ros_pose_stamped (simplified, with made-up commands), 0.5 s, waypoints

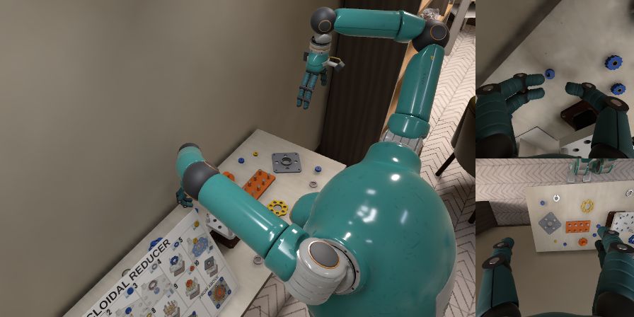R 328 -336 390, 0 0 -100, 0 100 0, 126, tips 0 -75 146, 12 74 147, -12 74 147. L 558 23 44, 0 0 -100, -67 -74 0, 28, tips 0 24 130, 12 -22 131, -12 -22 131. Base. Camera -83 642 1082, 43 -59 -69, -82 -58 -2
right_pose: {position: {x: 0.3277, y: -0.3356, z: 0.3904}, orientation: {x: 0.000, y: 1.000, z: 0.002, w: 0.000}}
right_gripper: {position: 0.1261}
right_thumb: {thumb_x: 0.0000, thumb_y: -0.0749, thumb_z: 0.1456}
right_index: {index_x: 0.0115, index_y: 0.0736, index_z: 0.1467}
right_middle: {middle_x: -0.0115, middle_y: 0.0736, middle_z: 0.1467}
left_pose: {position: {x: 0.5580, y: 0.0226, z: 0.0439}, orientation: {x: 0.934, y: -0.359, z: -0.001, w: 0.000}}
left_gripper: {position: 0.0283}
left_thumb: {thumb_x: 0.0000, thumb_y: 0.0235, thumb_z: 0.1298}
left_index: {index_x: 0.0115, index_y: -0.0219, index_z: 0.1309}
left_middle: {middle_x: -0.0115, middle_y: -0.0219, middle_z: 0.1309}
base: {forward: 0.0000, left: 0.0000, turn_left: 0.000}

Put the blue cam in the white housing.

right_pose: {position: {x: 0.3277, y: -0.3355, z: 0.3903}, orientation: {x: 0.000, y: 1.000, z: 0.002, w: 0.000}}
left_pose: {position: {x: 0.5604, y: 0.0282, z: -0.0015}, orientation: {x: 0.933, y: -0.361, z: 0.003, w: -0.007}}
left_gripper: {position: 0.0281}
left_thumb: {thumb_x: 0.0000, thumb_y: 0.0234, thumb_z: 0.1297}
left_index: {index_x: 0.0115, index_y: -0.0218, index_z: 0.1310}
left_middle: {middle_x: -0.0115, middle_y: -0.0218, middle_z: 0.1310}
base: {forward: -0.0001, left: 0.0002, turn_left: 0.000}
